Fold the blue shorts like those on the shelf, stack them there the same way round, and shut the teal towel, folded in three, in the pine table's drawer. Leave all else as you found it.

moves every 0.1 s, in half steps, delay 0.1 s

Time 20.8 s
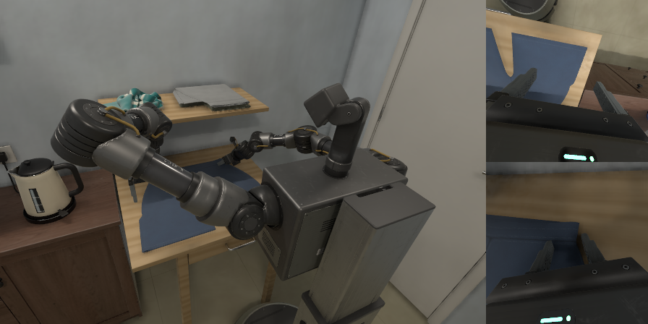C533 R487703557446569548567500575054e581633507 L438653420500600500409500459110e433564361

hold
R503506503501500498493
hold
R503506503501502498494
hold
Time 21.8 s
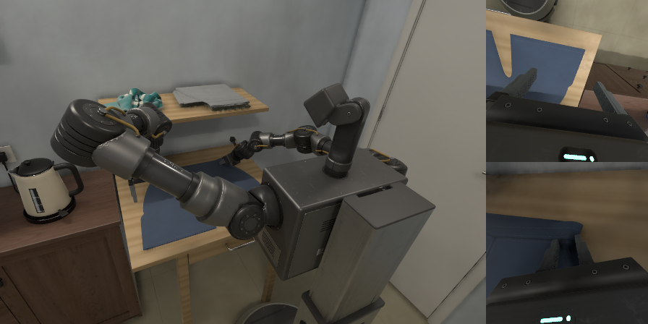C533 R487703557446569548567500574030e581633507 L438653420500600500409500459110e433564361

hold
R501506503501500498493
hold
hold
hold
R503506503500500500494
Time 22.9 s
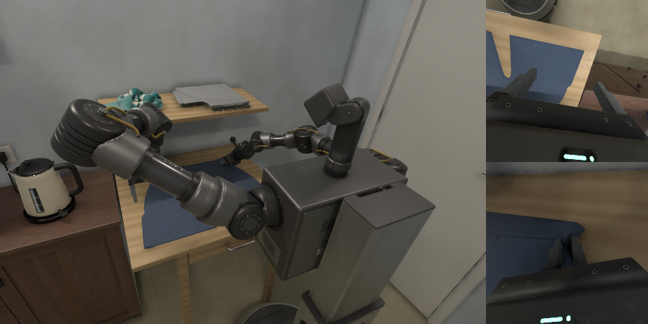C533 R487703557446569548567500575012e581633507 L438653420500600500409500459110e433564361

hold
R501506503501500498500
R501506503501500498496
hold
hold
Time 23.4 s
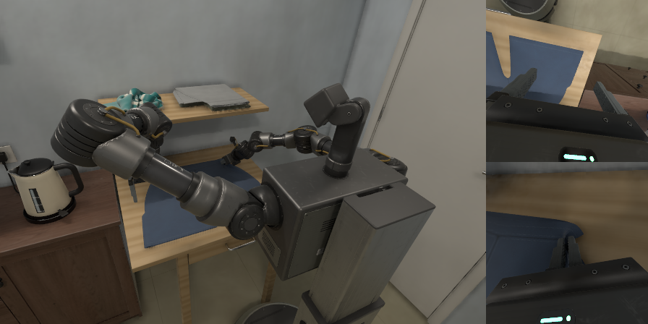C533 R487703557446569548567500574008e581633506 L438653420500600500409500459110e433564361

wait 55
L490512486511502491460
L480526475520506481460
L482544471527510475460
L491552481527512475460
L508554496526516477468e469620430
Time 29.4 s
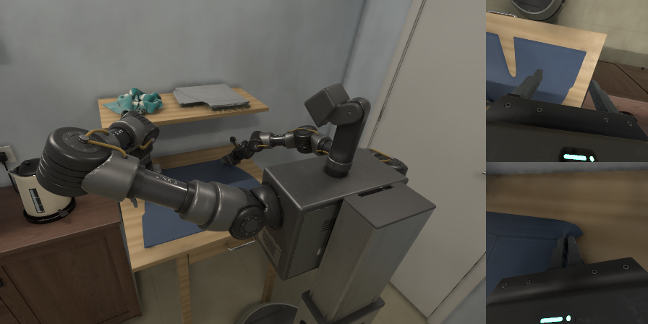C533 R487703557447569549567499574007e581633506 L435658416512598513408516464075e427583344

L520552510527520479500e480604450
L530548520525522480500e485588468
L534546525524522482500
L538542533522524484500
L544538541523526486500e485576508
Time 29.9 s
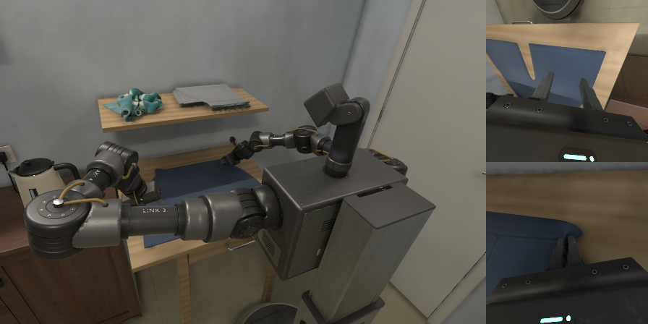C533 R487703557446569549567499574007e581633506 L440670419531590530408537485050e423605336

L551536545523528486500e482590517
L558532549525528487500e483612528
L559526552524530489500e489630543
L561524552522530490500e495620551
L561516554521530492500e497594558
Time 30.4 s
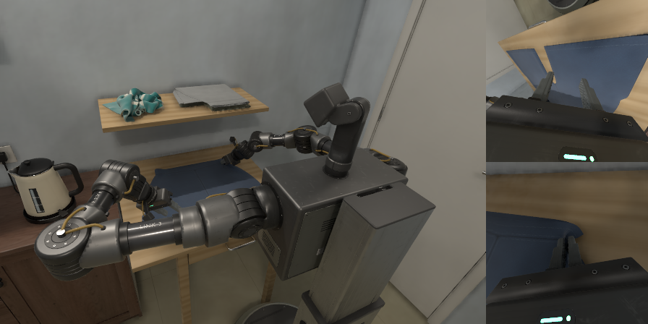C533 R487703557447569549567499574007e581633506 L453678430548579538412546515050e419631344

L561512552521530494500e497562558
L566508552520532496500e498552560
L570506551522534496500e499542565
L573504550522534496500e501540570
L569500547521532498500e503532566
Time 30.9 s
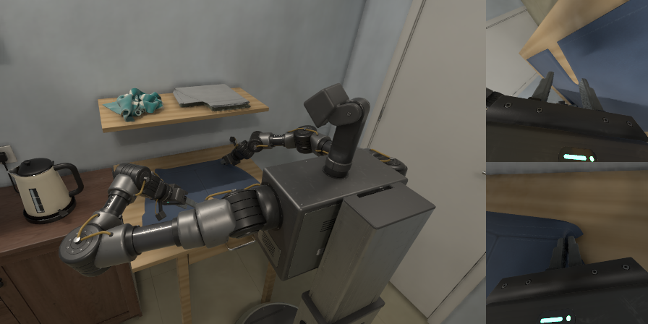C533 R487703557446569549567500574007e581633506 L468681443561570536422544545050e419644359

L564496543519530500500e505530566
L563496540519530500500e508528569
L565494539518532502500e507518571
L568492538520534502500e510514576
L571490535522534505500e511508581
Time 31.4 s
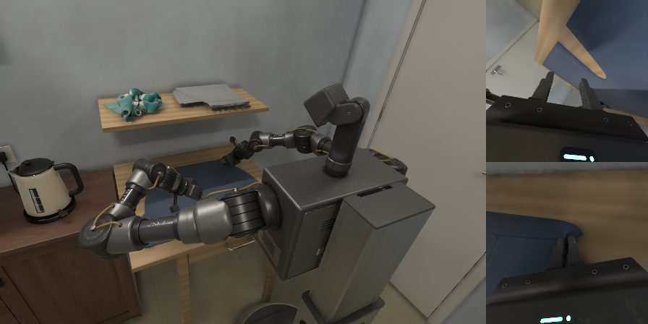C533 R487703557447569548567499574007e581633506 L483680453570565530438534570050e420649377

L572490533520534504500e511502579
L569490528519534506500e514498578
L563490526519534506500e514490576
L561490521519532508500e515484572
L559490518519532508500e517482572
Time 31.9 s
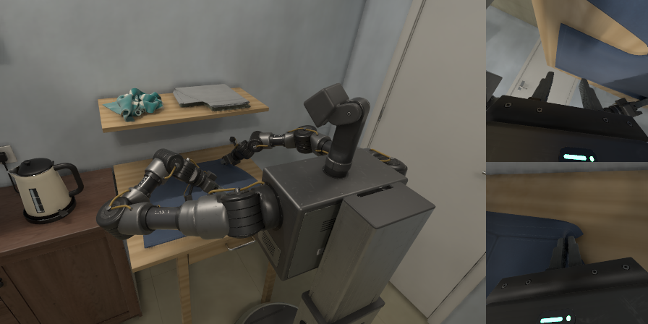C533 R487703557446569548567500574007e581633506 L499677460574564520459518589050e422648395

L558490516518532510500e520482571
L554492515518532510500e520476569
L553492512518532510500e523474568
L551494512517532512500e525468568
L550494509517534512500e525462567
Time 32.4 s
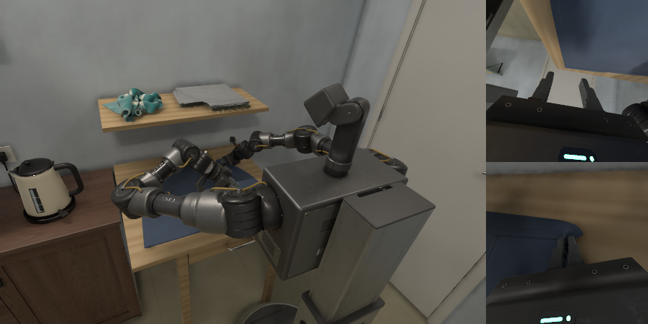C533 R487703557446569548567500574007e581633506 L513675464572568510484502599050e427643412

L546496508517534514500e528460565
L544496505517534514500e529458561
L541498502516532515500e532454560
L537500503516530515500e531458554
L531502501514528515500e533462550
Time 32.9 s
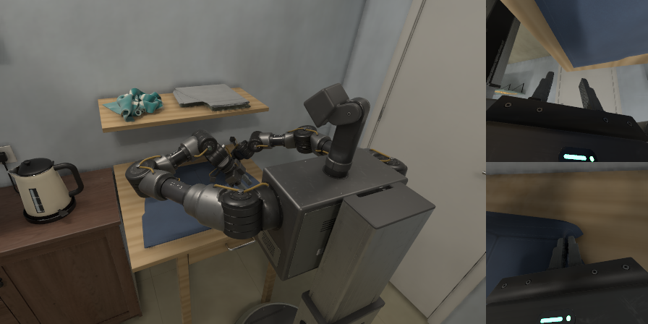C533 R487703557446569548567500574007e581633506 L524674466565576501512488599050e434633427

L529502501514530515500e535462549
L525502501514530517500e536450547
L516502501509520511500e523458532
Le509478511
hold
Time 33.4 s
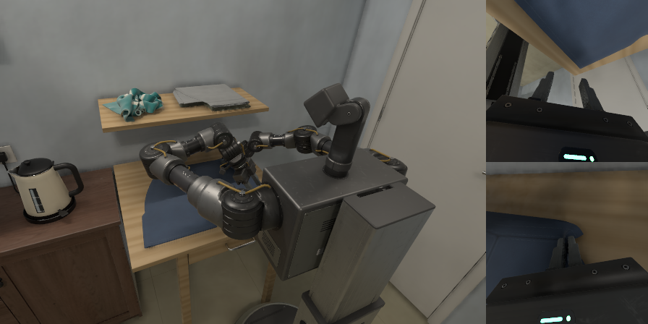C533 R487703557446569548567500574007e581633506 L529675466556583496534482592050e440624435

L497500501500500500500
hold
L503500503501502503500
L507502504503506505500
L514502509505514510500e527466527
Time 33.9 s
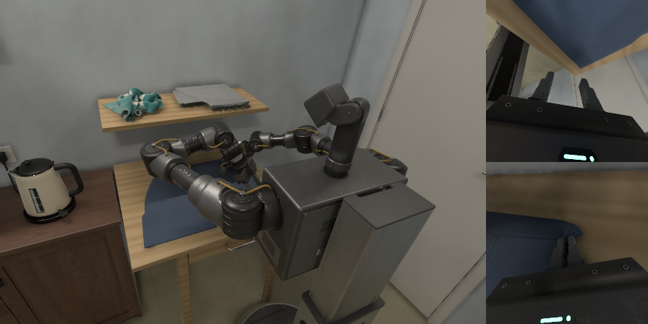C533 R487703557446569548567500574007e581633506 L530675466555583496535481592050e441623437

L519504514508520515500e541450538
L524506518509524519500e553438546
L528510517510526522500e569438549
L528512517511528524500e573442550
L530512520513530525500e581450548
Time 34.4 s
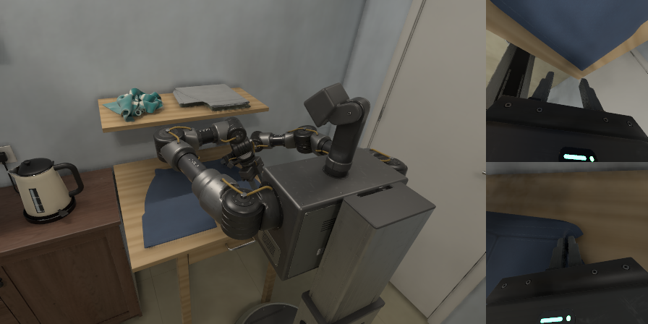C533 R487703557446569548567500574007e581633506 L535676469542591493553482583050e453610447

L528514519511530524500e585452543
L530518518511530524500e589448538
L528520517511530524500e592446533
L528520517513530525500e591460530
L528520517513530525500e592468527
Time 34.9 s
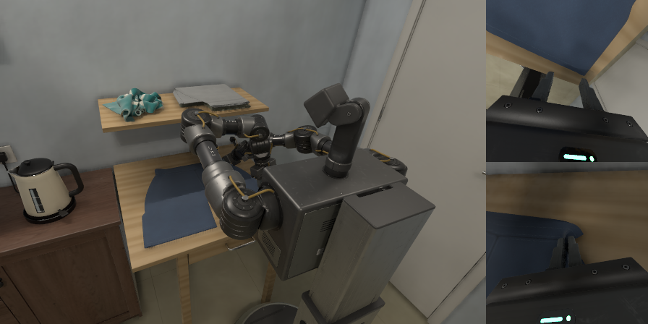C533 R487703557446569548567500574007e581633506 L542680474520598493575489565050e474599457

L529522515511530524500e598464520
L529524515510528522500e594466514
L528524517509524518500e584480512
L529526515507516513500
L527530515
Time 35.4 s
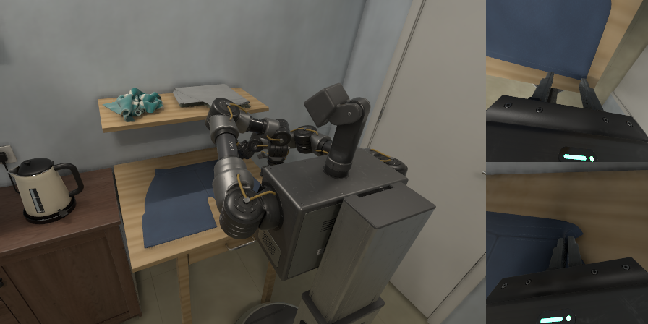C533 R487703557446569548567500574007e581633506 L548686478501600499589499546050e495594462

L527536513
L527538515
L526540512
L523538513
L520536508
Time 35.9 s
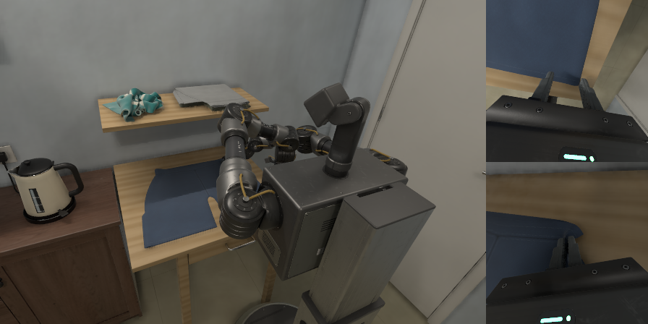C533 R487703557446569548567500574007e581633506 L555694481499600500590501544050e503601464

L514528509
L509518505
hold
hold
hold
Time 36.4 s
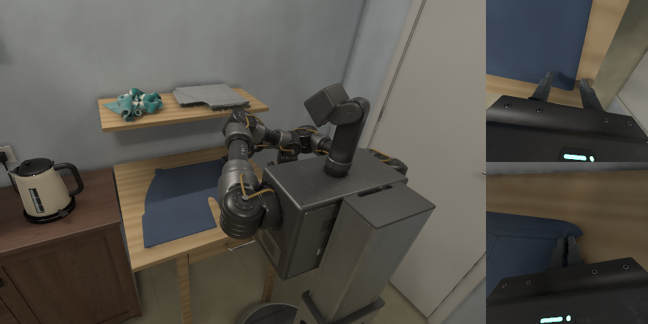C533 R487703557446569548567500574007e581633506 L557699482500600500590501544050e505604465

L503508505
L505516510
L506520508
L503518505
L500514500
L500510500
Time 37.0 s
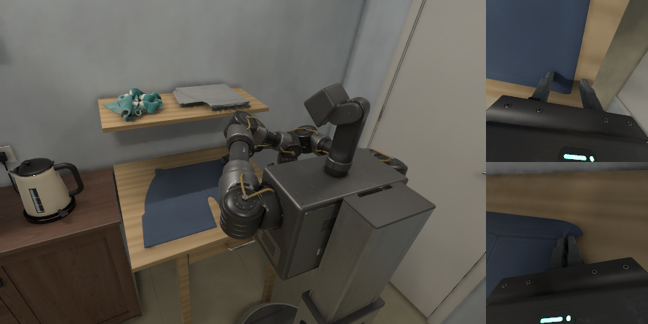C533 R487703557446569548567500574007e581633506 L558703483500600500590501544050e507607465

L500506500
hold
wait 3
L499502502
hold
L499504502
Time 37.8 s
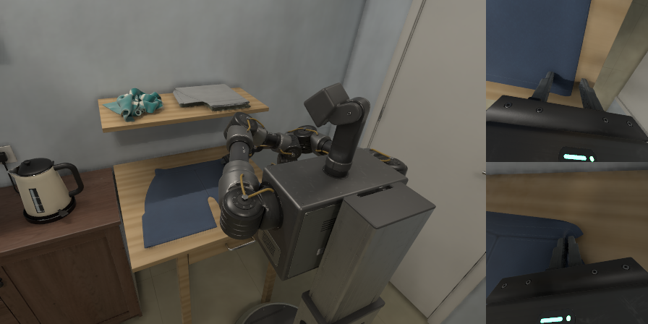C533 R487703557446569548567500574007e581633506 L558704483500600500590500544050e507607465

L500502500500500500494
L500502500
hold
L499500502500500500504
L499502502
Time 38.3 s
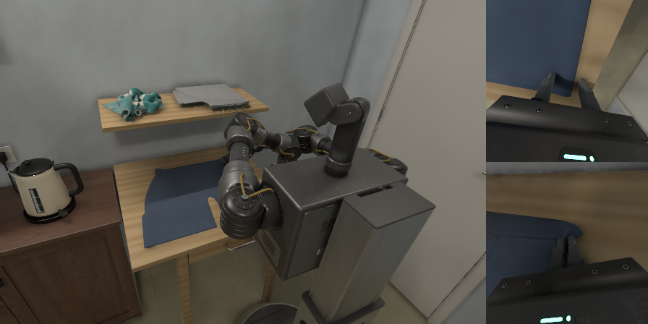C533 R487703557446569548567500574007e581633506 L558704483500600500590500544044e507607466

hold
L500504500500500500494
hold
hold
hold
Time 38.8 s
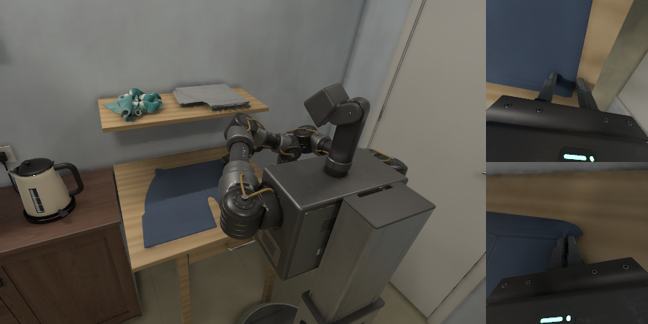C533 R487703557446569548567500574007e581633506 L558704483500600500590500544038e507608466

L500502500500500500493
hold
hold
L499502502
L499504502500500500494
hold
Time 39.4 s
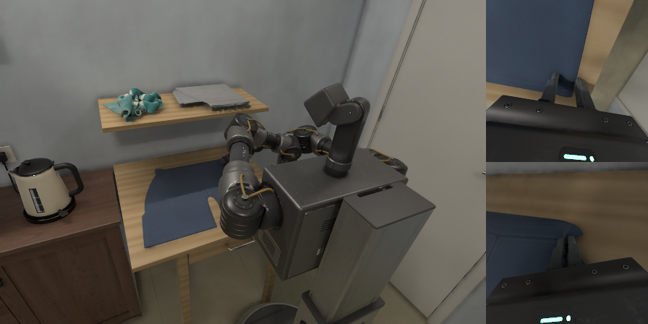C533 R487703557446569548567500574007e581633506 L558705483499600500590501544026e507608466

hold
hold
L500504500500500500493
hold
hold
hold
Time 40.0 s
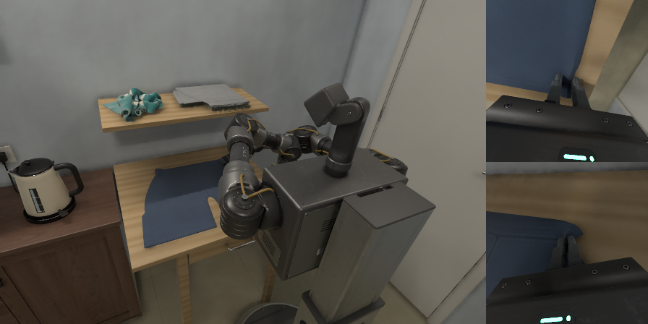C533 R487703557446569548567500574007e581633506 L558705483499600500590501544019e507608466

L500504500501500498493
hold
hold
hold
L499506502498500499495
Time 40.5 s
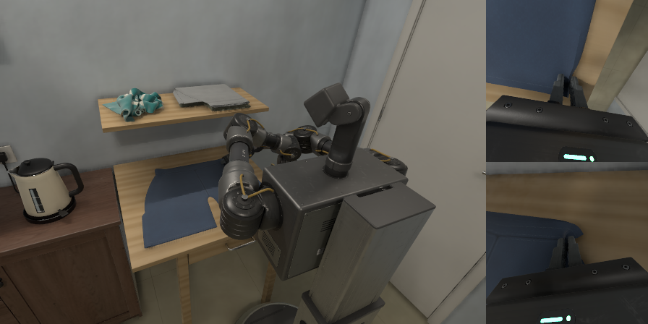C533 R487703557446569549567500574007e581633506 L558705483500600501590500544013e507608466

hold
L500504500
hold
L499504502500500500495
hold
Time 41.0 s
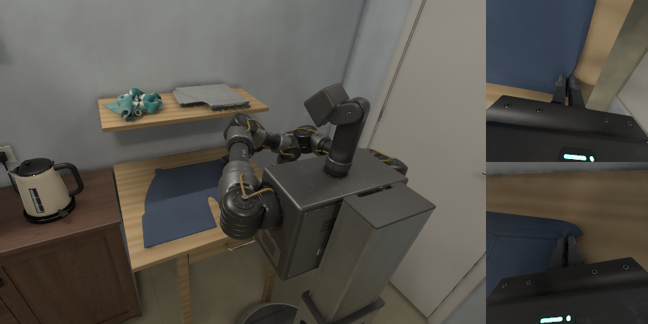C533 R487703557446569548567500574007e581633506 L558705483500600500590500544003e507608466

hold
L500504500
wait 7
R501504503 L500496500
R501498503498500499500 L500486500
R499490502 L498472499
R500482500500498500500 L496458499
R496474499503498503495 L494446498
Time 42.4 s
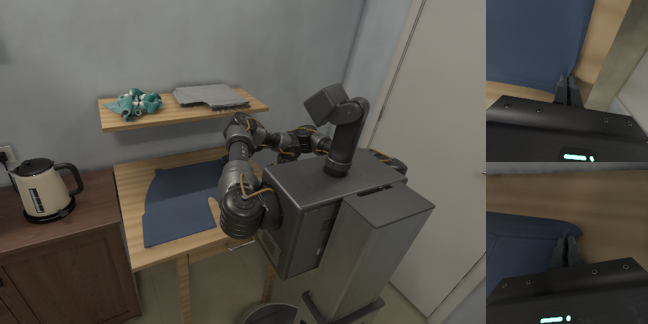C533 R487702557447570548567500574007e581632507 L558701483500600500590500544003e506605465

R494468498503496503500 L491436495
R491464495505496506500 L485430493
R489462495506494506500 L480426490
R485464493508494509500 L474426488
R483464495508492509500 L469426486e467440479
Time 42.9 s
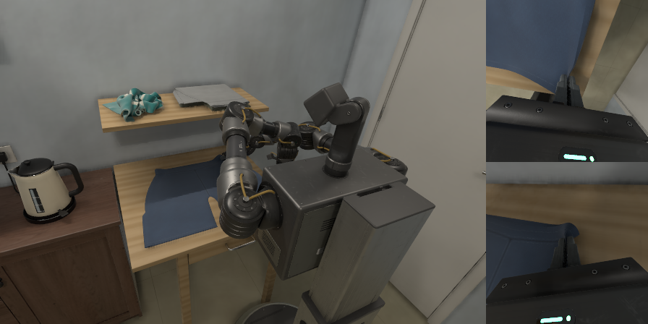C533 R485695556442566548564500577004e584628509 L555685482500600501590500544003e500593462

R480464492507492511500 L463428484e467426471
R478466489509490511500 L460430481e464424466
R474468488509490511500 L456432480e458436466
R473468487509490511500 L452434479e450448466
R470470489509490511500 L447438475
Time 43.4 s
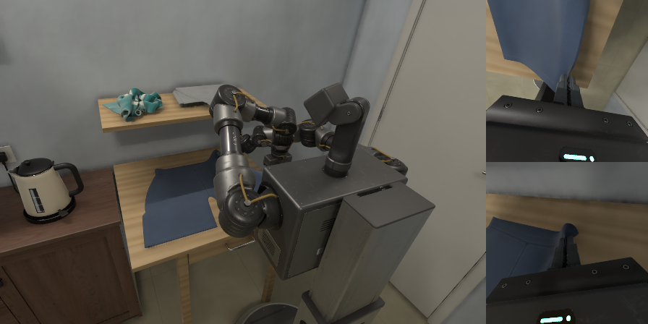C533 R480686554434557548558500581004e586626510 L546668477500600501590500544003e490577454

R469472486509490513500 L441442473
R467472486507492511500 L437444472
R465474483507492511500 L434448471
R463476484506494508500 L432450469e444450445
R462480482506494508500 L428454467e444446437
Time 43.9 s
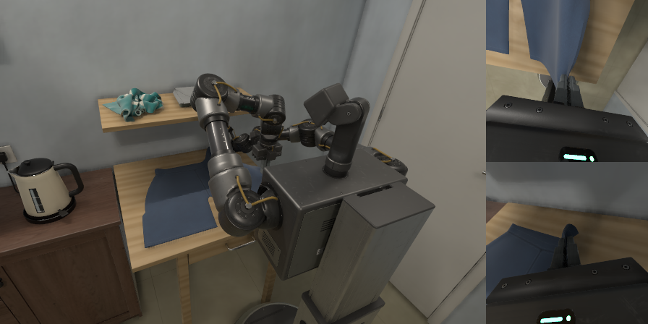C533 R473680550426549546552500585004e584626509 L531655471500600501590500544003e476568443

R458480481504496508500 L427458465e440456435
R458482481503496505500 L423464464e434474438
R456484480 L421468465
R456486480 L419472464
R456490480502500501500 L417476464
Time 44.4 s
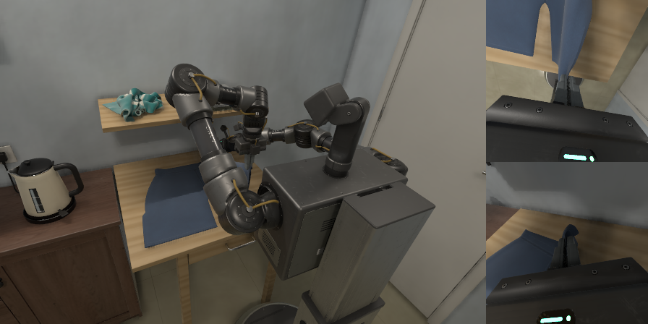C533 R463676545422545544550500587004e576626505 L513646462500600501590499544003e460561428

R456490480 L418482462497500501500
R460494481 L423488466e447494435
R463496484 L434492469e463484436
R473498487 L447494475e473484446
R480498490 L462496482e476494461
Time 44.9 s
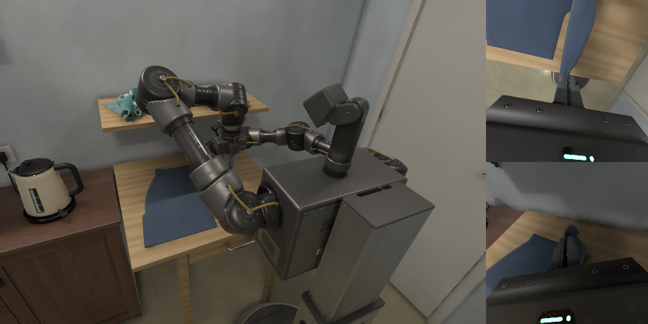C533 R453674541422545545550500587004e567627498 L496643454500600500590500544003e449559412

R489500495 L478498489
hold
L498498499
hold
hold
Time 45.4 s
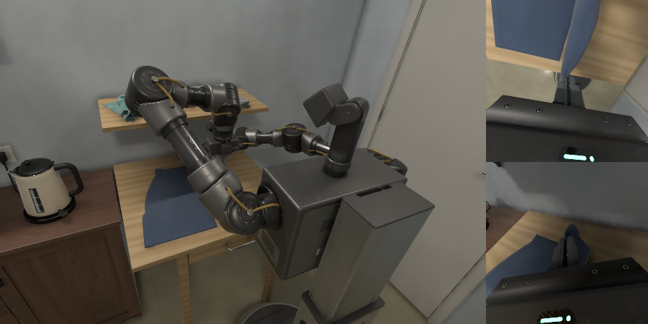C533 R451674539422544545550500587004e566627496 L492642452500600500590500544003e447559410

hold
Re506518502
Re510532503
Re508540502
Re508538500
